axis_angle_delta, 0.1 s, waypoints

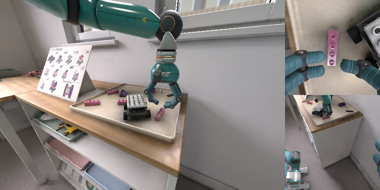R 364 -303 294, 22 82 -52, 97 -23 5, 126, tips 0 -75 146, 12 74 147, -12 74 147. L 452 191 47, 0 1 -100, -16 99 1, 21, tips 0 20 130, 12 -18 131, -12 -18 130. Base. Head 38 22. Camera 172 57 210, 73 57 -37, 62 -79 0

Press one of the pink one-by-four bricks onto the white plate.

right position: 0.1 -0.1 0.0; rotation: -0.52 0.78 -0.34 0.2
left position: 0.0 0.0 -2.2; gripper: 2.1; thumb: 0.0 0.1 0.0; index: 0.0 0.0 0.0; middle: 0.0 0.0 0.0
base: 0.0 0.0 -0.1
head: -0.6 0.0
